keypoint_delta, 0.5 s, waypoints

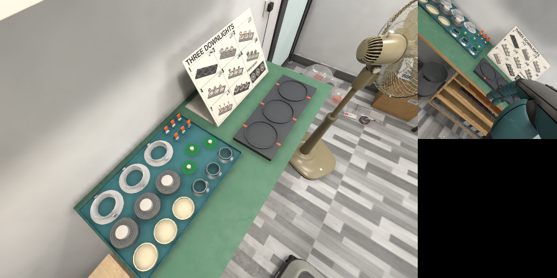R 513 421 66, 0 100 0, -72 0 70, 81, tips 13 -10 103, 20 89 104, 5 90 105. Base. Camera 688, -4 86 51, 100 5 0

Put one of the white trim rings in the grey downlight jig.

R499501502500499499500499499 B599468520
